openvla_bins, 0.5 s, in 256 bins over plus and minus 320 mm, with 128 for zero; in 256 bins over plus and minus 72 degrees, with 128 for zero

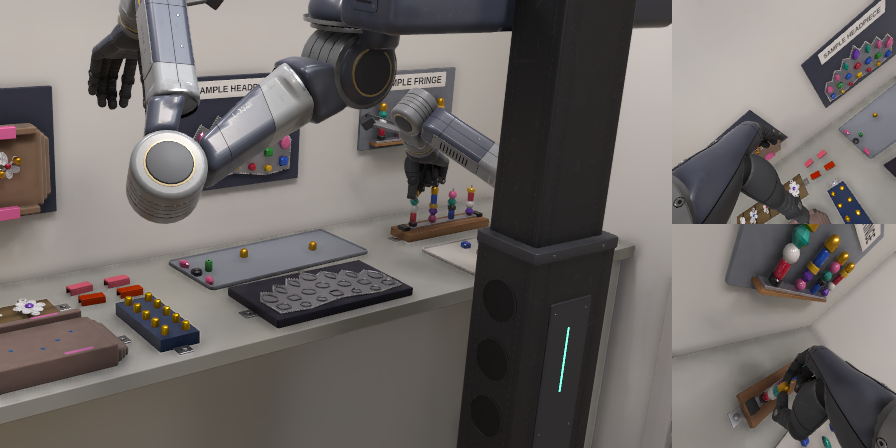R 164 -52 1899, -4 94 35, 37 -31 87, 3, tips 17 33 106, 18 59 109, 7 43 65, -9 40 58, -21 40 53. L -300 -174 1392, -5 95 31, 57 28 -77, 96, tips 15 12 123, 21 -106 124, 4 -106 125, -13 -107 122, -28 -104 102. Base. Camera 1434, 6 -95 -31

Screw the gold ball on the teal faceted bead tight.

128 128 128 128 135 130 37 128 125 128 128 131 128 128 128 130 128 128 129 128 127 129 128 128 128 128 128 128 255 128 128 128 128 128 128 128 128 128 128 128 128 128 128 128 128 128 128
